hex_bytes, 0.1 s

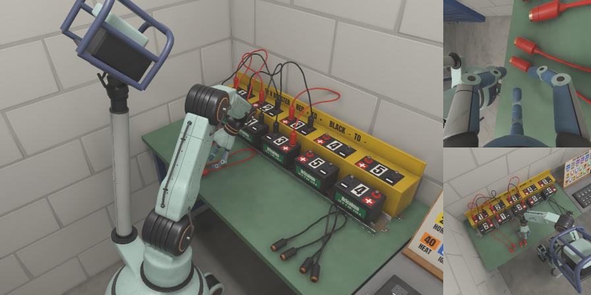R -96 871 1062, -57 80 -15, 78 59 20, 43, tips 0 -29 147, 25 15 147, -26 15 147. Base. Camera 949, -3 61 80, 100 5 0

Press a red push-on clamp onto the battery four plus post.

80A7DD84882A7D37B8B20800800800800800800800800800800800800
